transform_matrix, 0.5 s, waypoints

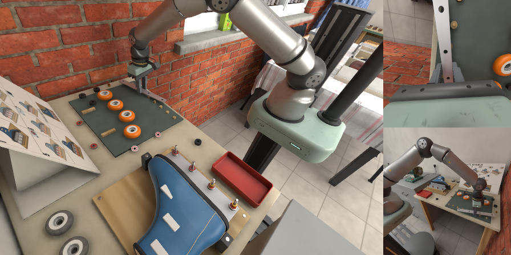R 338 -530 32, -1 0 -100, 97 25 -1, 25. Base. Camera 761 102 526, -59 -43 -69, -69 71 14
matrix: -0.252 0.968 -0.005 0.338 0.968 0.252 -0.002 -0.530 -0.001 -0.006 -1.000 0.032; gripper: 0.025
base: 0.000 0.000 0.000

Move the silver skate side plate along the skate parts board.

matrix: -0.193 0.981 -0.003 0.358 0.981 0.193 -0.001 -0.500 -0.001 -0.003 -1.000 0.053; gripper: 0.000
